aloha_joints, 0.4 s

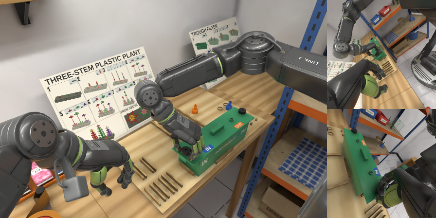R joints 93 8 -107 77 115 -107 -150, 412 -67 114, 0 -1 -100, -79 -61 1, 24, tips 15 27 124, 21 66 126, 4 65 125, -13 61 122, -28 63 109. L joints 87 64 -82 114 116 -67 -44, 388 185 201, -1 0 -100, -1 100 0, 20, tips 15 -30 124, 24 -64 126, 6 -65 126, -10 -40 66, -21 -39 60. Torso joints 459. Base. Camera 110 300 614, 59 -54 -60, -67 -74 0
[1.513, 1.121, -1.433, 1.984, 2.022, -1.174, -0.772, 0.20, 0.015, -0.030, 0.124, 0.024, -0.064, 0.126, 0.006, -0.065, 0.126, -0.010, -0.040, 0.066, -0.021, -0.039, 0.060, 1.618, 0.141, -1.869, 1.343, 2.004, -1.868, -2.612, 0.24, 0.015, 0.027, 0.124, 0.021, 0.066, 0.126, 0.004, 0.065, 0.125, -0.013, 0.061, 0.122, -0.028, 0.063, 0.109, 0.459, 0.000, 0.000, 0.000]

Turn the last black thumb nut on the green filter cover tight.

[1.532, 1.123, -1.453, 1.984, 2.029, -1.169, -0.775, 0.20, 0.015, -0.029, 0.124, 0.024, -0.063, 0.126, 0.006, -0.065, 0.126, -0.010, -0.040, 0.066, -0.021, -0.039, 0.060, 1.592, 0.350, -1.828, 1.368, 2.252, -1.565, -1.961, 0.06, 0.016, 0.043, 0.120, 0.020, 0.056, 0.123, 0.004, 0.062, 0.124, -0.013, 0.059, 0.122, -0.028, 0.062, 0.109, 0.458, 0.000, 0.000, 0.000]
